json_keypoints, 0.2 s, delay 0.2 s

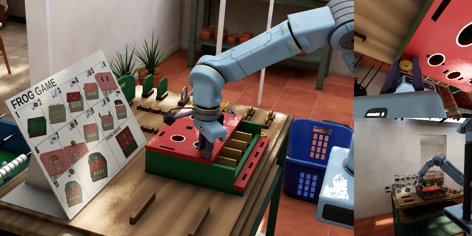R 479 312 110, 1 0 -100, 69 -72 1, 27. Camera 147 1438 730, 31 -85 -42, -93 -36 5
{"arm": {"points": [477.8, 312.6, 230.2, 462.6, 329.4, 110.0, 495.0, 295.5, 110.3]}}

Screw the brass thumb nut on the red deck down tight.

{"arm": {"points": [477.8, 312.7, 230.2, 457.5, 334.8, 110.0, 500.0, 290.2, 110.4]}}
